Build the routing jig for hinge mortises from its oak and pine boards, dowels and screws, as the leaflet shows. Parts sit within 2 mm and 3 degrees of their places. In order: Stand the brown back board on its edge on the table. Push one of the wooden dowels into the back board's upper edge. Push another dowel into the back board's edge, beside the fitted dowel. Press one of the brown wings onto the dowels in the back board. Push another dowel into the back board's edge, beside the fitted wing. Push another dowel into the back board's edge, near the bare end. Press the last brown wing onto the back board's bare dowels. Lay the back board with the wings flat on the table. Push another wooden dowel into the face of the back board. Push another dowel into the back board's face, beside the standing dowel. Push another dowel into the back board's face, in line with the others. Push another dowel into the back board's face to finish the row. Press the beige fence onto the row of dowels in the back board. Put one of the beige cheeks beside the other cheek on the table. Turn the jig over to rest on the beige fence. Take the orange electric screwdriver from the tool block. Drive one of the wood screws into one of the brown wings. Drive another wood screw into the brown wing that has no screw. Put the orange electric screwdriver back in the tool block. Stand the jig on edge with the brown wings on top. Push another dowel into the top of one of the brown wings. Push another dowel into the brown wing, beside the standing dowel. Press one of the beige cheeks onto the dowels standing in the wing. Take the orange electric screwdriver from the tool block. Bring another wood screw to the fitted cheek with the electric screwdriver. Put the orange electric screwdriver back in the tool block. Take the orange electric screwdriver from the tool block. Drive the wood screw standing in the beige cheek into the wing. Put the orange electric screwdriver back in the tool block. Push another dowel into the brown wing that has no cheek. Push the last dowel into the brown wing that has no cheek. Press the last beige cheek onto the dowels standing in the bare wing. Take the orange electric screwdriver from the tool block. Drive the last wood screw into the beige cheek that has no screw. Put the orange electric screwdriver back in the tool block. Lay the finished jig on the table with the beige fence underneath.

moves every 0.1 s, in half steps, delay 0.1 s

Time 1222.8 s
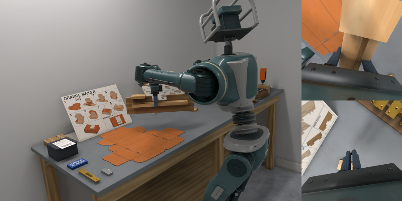C514 R583607745498594534600500504006e640547678 L500601630500600499504501600058e488539556

B500496494
B501494492
B501492491
B502491489
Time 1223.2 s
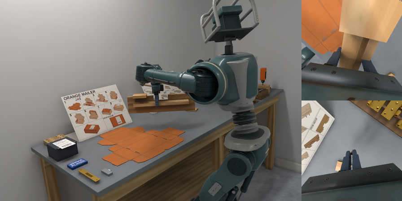C514 R587607747499594534600500502006e643547678 L502601633500600499506501600058e489539559

B502491488
B502490487
B501490487
B501489486
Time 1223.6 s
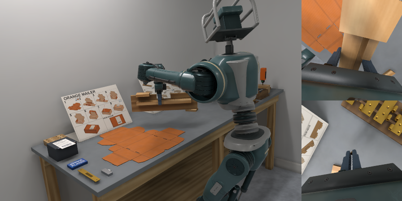C514 R596607751500594534600500499006e649547680 L507601640500600499510501600058e491539566

B501490487
B502491488
B502492489
B501492490
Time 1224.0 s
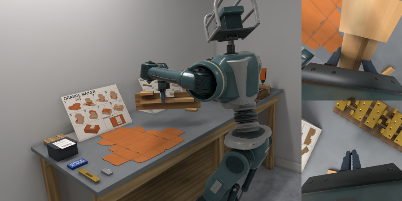C514 R606607754502594534600500495006e656547682 L513601647500600499513501599058e494539574

B500494492
B500495494
hold
B501499498
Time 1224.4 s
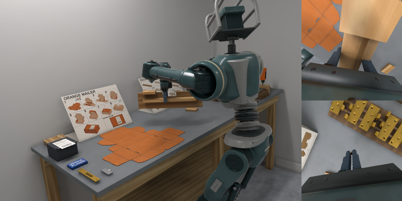C514 R612607756502594534600500493006e661547682 L516601651500600499516501599058e496539579

B501498497
B501495494
B501493491
B501492490
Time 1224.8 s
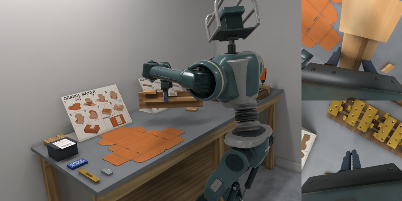C514 R614607757503594534600500492006e662547683 L517601652500600499516501599058e497539581

B501493492
hold
hold
hold
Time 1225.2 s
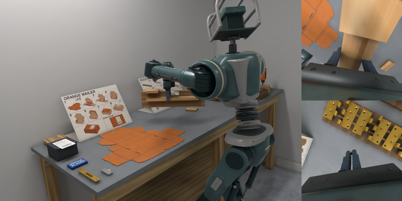C514 R620608759503594533599500490006e667547684 L521601657500600499519501598058e499539586

hold
hold
L500500500500500500500
hold
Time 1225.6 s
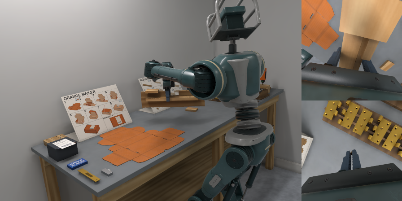C514 R620607759503594534599500490006e666547684 L521601656500600499519501598058e499539585

L502502500
L504518502
L508544505
L509570507500502498500
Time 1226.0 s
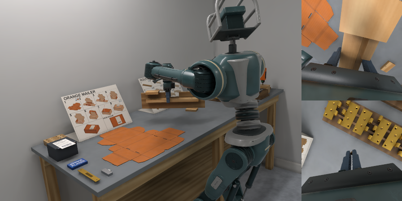C514 R620607759503594534599500490006e666547684 L521605656499600499519501598058e499540586

L511582509
L509586507500502498500
L506574504
L504560500
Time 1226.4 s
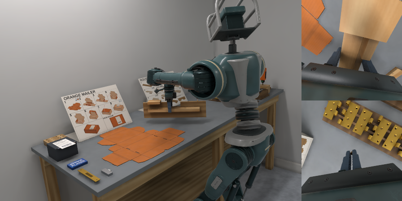C514 R620607759503594534599500490006e666547684 L523623658500600498520502598058e501550589

L502544500502500498500
L500522500
hold
hold
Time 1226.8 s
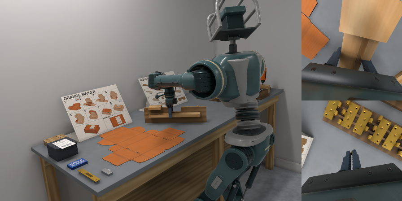C514 R620607759503594534600500490006e666547684 L523630658501600499520500598058e502555589

hold
hold
L498506500500500500510
L498502500500500500504
hold
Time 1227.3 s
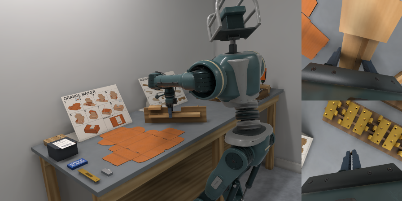C514 R620607759503594534599500490006e666547684 L523630658501600499520500598059e502555589

L496496500
L478498504
L455500510
L447502512500500500500
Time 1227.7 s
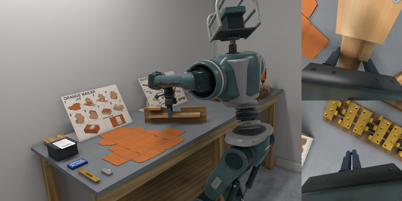C514 R620607759503594534599500490006e666547684 L522630659501600500520500598062e502555589

L455500510
L476500504
L492500501500500500460
L498502500500500502460
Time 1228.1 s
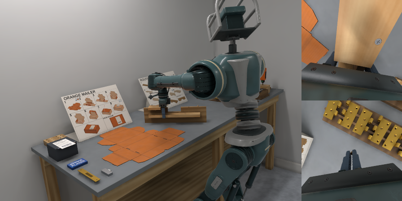C514 R620607759503594534600500490006e666547684 L513630660501600499520500598062e502556589

L498502502500500502460
L498502502502500500460
L498502502502500500460
hold
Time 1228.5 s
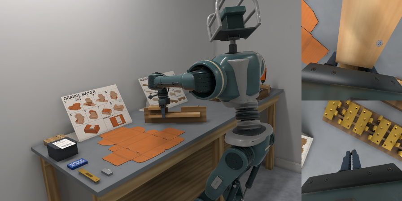C514 R620607759503594534599500490006e666547684 L512630660501600499520500598058e502556589

hold
hold
hold
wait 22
R484498479500496500500
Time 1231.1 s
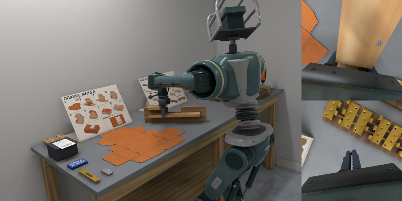C514 R620607759503594534599500490006e666547684 L512630660501600500520500598058e502556589

R468494453500492500500
R454490430498486500500
R445490417498484500500
R439492411498484500500
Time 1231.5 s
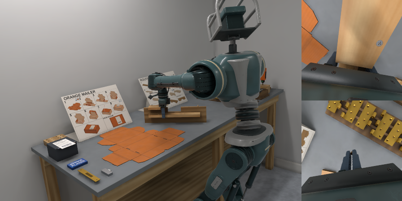C514 R615606752502594534600500494006e669547682 L512630660501600500520500598058e502556589

R439490409498484500500
R437490409496482500500
R435490406496482500500
R437490409498482500500e483488507
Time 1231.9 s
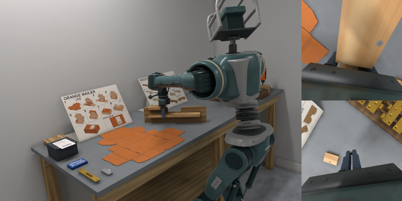C514 R603604733498594533600500506006e671547682 L512630660501600500520500598058e502556589

R437490409498482500500
R437488407498482500500
R437490409498484500500
R437490409500482500500
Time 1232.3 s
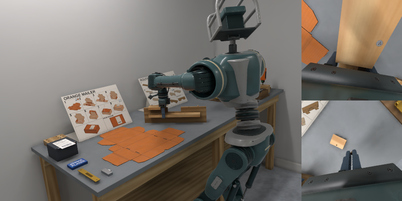C514 R588601710494595531598500521006e666545684 L512630660501600500520500598058e502556589

R437490409500482502500
R437490407500482502500
R437488409500482500500e428482516
R437488409500482500500
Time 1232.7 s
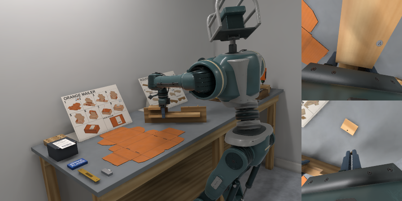C514 R576599691489595531594500533006e655544687 L512630660501600500520500598058e502556589

R437488409500484500500
R437490407498482500500
R439494411500482500500
R446512421500484502500
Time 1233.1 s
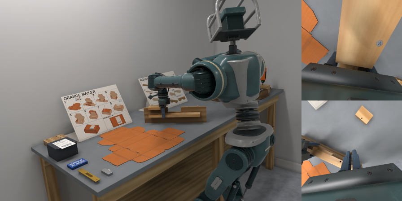C514 R563596671486595529589500545006e637540690 L512630660501600500520500598058e502557589

R457532438500486502500
R475546464500490502500
R489546485500492500500
R498530498500496500500
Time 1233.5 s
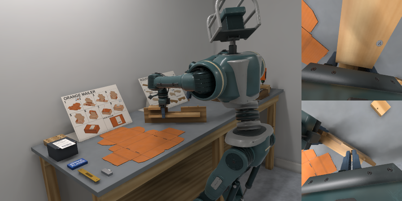C514 R554602658482594528584500554006e622542689 L512630660501600500520500598058e502557589

R500510500
hold
hold
hold
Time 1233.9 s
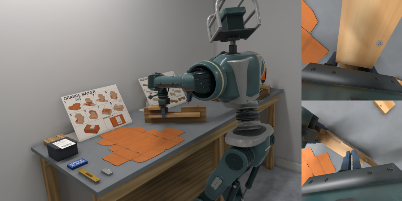C514 R554605657482594528584500555006e622544689 L512630660501600500520500598058e502557589

hold
R498502502
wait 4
R500508498
R502518496
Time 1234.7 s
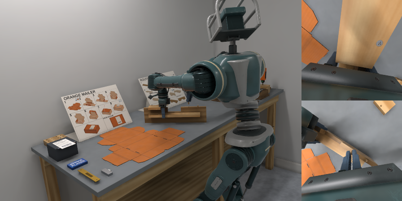C514 R554606657482594528584500555006e622544689 L512630660501600500520500598058e502557589

R502520498
R500514500
R498510504
R498510506
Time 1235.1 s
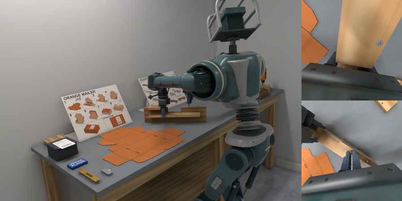C514 R554609657482594528584500555006e621546689 L512630660501600500520500598058e502557589

R498508504
R498508502
R498508500
R500508502
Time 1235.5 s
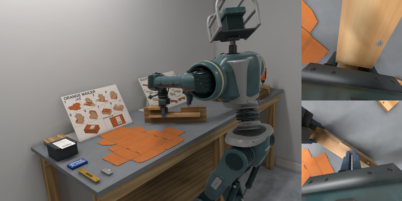C514 R554611657482594528584500555006e621547689 L512630660501600500520500598058e502557589

hold
hold
hold
R500504502500500500514
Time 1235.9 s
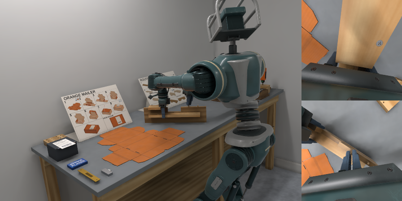C514 R554611658481594528584500555006e621547689 L512630660501600500520500598058e502557589

hold
hold
hold
R500490500
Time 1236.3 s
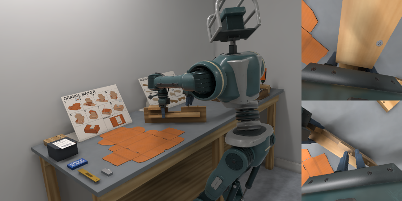C514 R554612658481594528583500555020e621548689 L512630660501600500520500598058e502557588

R500476500e502482500
R492474495e494478500
R481486488
R479498486
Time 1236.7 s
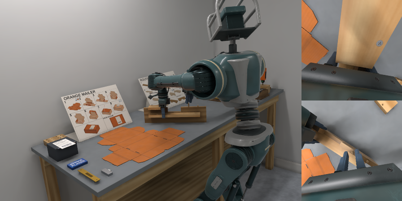C514 R553608657481594528583500555020e621545689 L512630660501600500520500598058e502556589

R489506491
R496512498
R500516500
R500520502
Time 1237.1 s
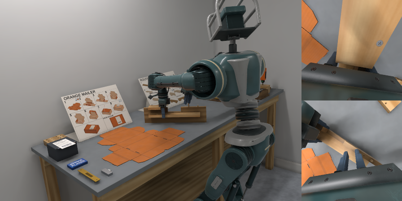C514 R551608655481594528584500555020e617545688 L512630661501600500520500598058e502556589

R500526500
R500528502
R500532502
R500536502
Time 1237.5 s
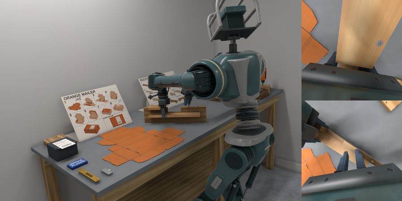C514 R551610655481594529584500555021e617546688 L512630660501600500520500598058e502556589

R500540502
R500544502
R500548502
R500548502
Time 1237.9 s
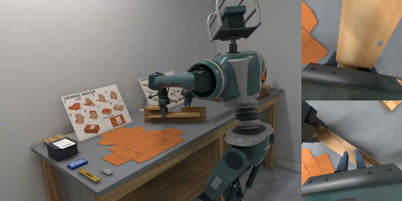C514 R551612655481593530584499555021e616547688 L512630660501600500520500598058e502556589

hold
R500534502
R500516502
R500508502
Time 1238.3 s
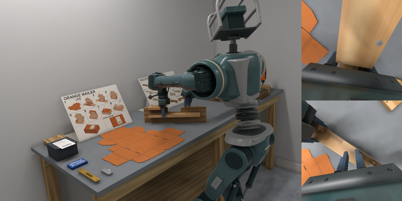C514 R551613655481593531584499555021e616548688 L512630660501600500520500598058e502556589

hold
R500508502
hold
hold
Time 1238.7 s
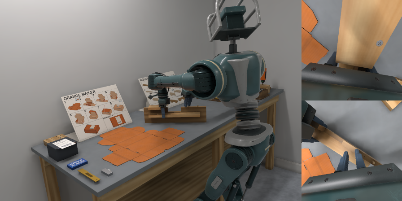C514 R551613655481594529583500555020e617548688 L512630660501600500520500598058e502556589

hold
R500508502
hold
hold
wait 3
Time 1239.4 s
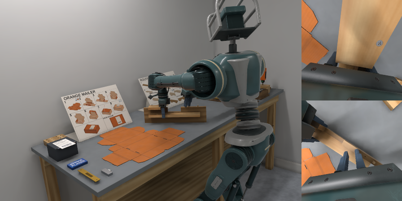C514 R550613655481594528583500555020e617548688 L512630661501600499520500598058e502556589

hold
hold
hold
hold
hold
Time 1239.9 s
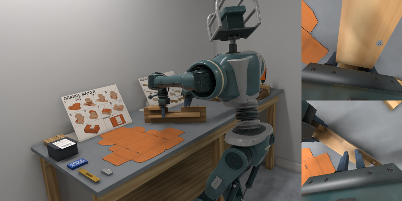C514 R550613655481594528583500555020e617548688 L512630661501600500520500598058e502556589

hold
R502488502498504500540
R502468500496510502540
R503450490494522505540
R506444474489534507540
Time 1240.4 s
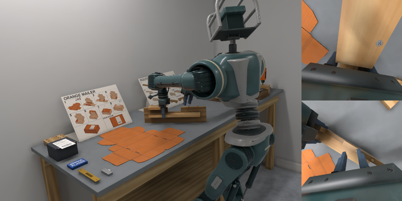C514 R551608655482594527586502551035e617546688 L512630660501600500520500598058e502556589

R510446447485548509540
R518458431483556511500
R527480468483562511500e502492500
R532500523483566511500
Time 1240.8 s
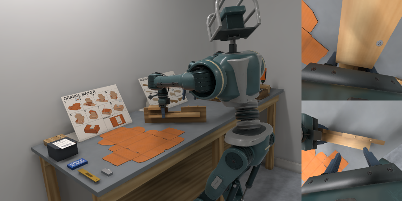C514 R554598644484596523598512517071e614543687 L512630660501600500520500598058e502556589

R530518573483568511500
R524528596483568509500
R519532606483566507500
R517530608485568507500
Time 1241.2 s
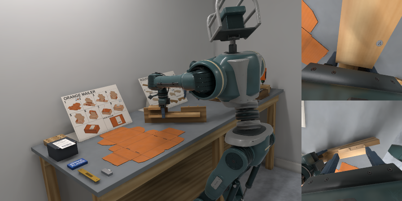C514 R559602659488598518593517467080e627546690 L512630660501600500520500598058e502556589

R519530608487568507500
R519530608487568507500
R519530608488568505500
R517528606488568503500
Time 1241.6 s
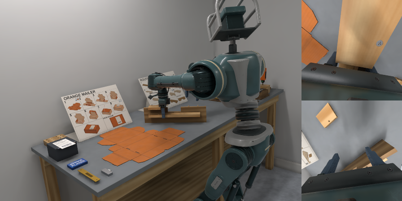C514 R563608682492599513564515424080e640550690 L512630660501600500520500598058e502556589

R518528604490566503500
R519530606490568501500e506506499
R517530606490568501500
R515530606492568499500
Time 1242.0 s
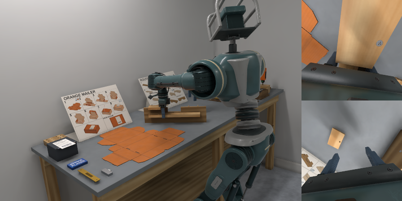C514 R567614705495600507519508402080e643553690 L512630660501600500520500598058e502556589

R516534600492566499500
R515538590492562497500
R511548565494552498500
R505554539498542498500
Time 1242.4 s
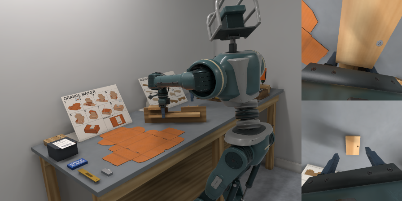C514 R570621723499600502478501403080e638556690 L512630661501600500520500598058e502556589

R501550516500528498500
R500542504500516500500
R498524500500506500500
hold
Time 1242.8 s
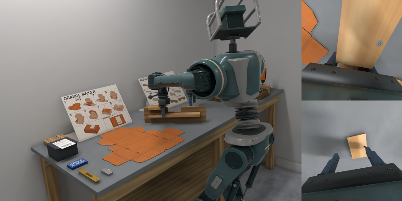C514 R571631728500600500456500410080e633560689 L512630661501600500520500598058e502556589

hold
hold
hold
hold
hold
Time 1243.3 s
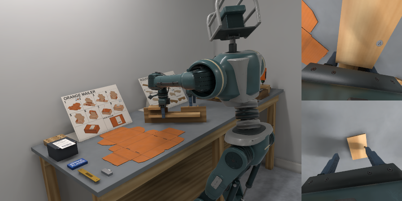C514 R571632728500600500455500411080e632561689 L512630661500600500520500598058e502556589

hold
hold
hold
hold
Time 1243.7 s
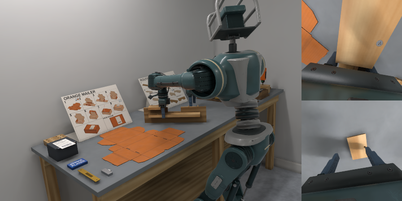C514 R571632728500600500455500411080e632561689 L512630661500600500520500598058e502556589

hold
hold
hold
hold
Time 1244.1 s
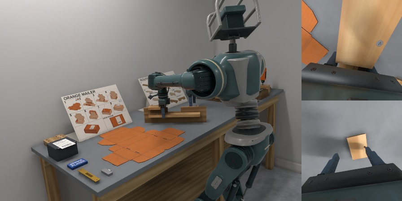C514 R571632728500600500455500411080e632561689 L512630661500600500520500598058e502556589

hold
R498502498
R488514481
R479528466
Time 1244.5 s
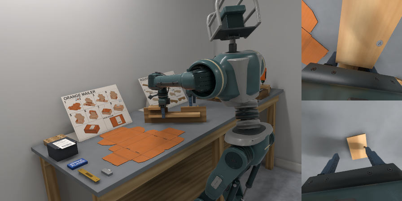C514 R570632728500600500455500411080e632561689 L512630661500600500520500598058e502556589

R484542473
R495548488
R500534500
hold
